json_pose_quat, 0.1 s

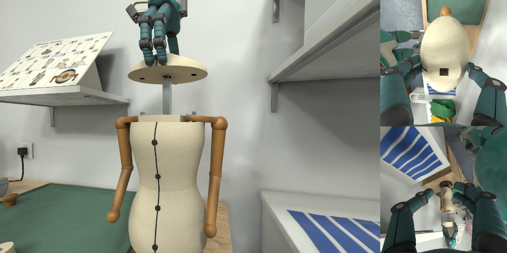R 210 -350 1195, 24 45 -86, -87 50 2, 39, tips 0 -29 145, 12 27 147, -12 27 147. L 446 108 1224, -1 0 -100, 100 -1 -1, 84, tips 0 52 145, 12 -49 146, -12 -49 146. Base. Head 10 2. Camera 198 16 1114, 98 18 -3, 18 -98 0
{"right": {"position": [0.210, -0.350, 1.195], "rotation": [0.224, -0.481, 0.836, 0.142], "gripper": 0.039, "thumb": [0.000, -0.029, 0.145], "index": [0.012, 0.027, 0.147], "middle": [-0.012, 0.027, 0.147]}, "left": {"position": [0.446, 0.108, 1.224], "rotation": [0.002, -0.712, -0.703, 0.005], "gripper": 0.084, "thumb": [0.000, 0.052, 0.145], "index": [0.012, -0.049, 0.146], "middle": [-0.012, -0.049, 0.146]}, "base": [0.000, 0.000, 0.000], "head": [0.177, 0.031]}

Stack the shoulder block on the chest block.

{"right": {"position": [0.210, -0.350, 1.196], "index": [0.012, 0.028, 0.147], "middle": [-0.012, 0.028, 0.147]}, "left": {"position": [0.446, 0.108, 1.208], "rotation": [0.002, -0.710, -0.704, 0.003], "gripper": 0.069, "thumb": [0.000, 0.015, 0.140], "index": [0.012, -0.019, 0.142], "middle": [-0.012, -0.018, 0.142]}, "head": [0.175, 0.031]}
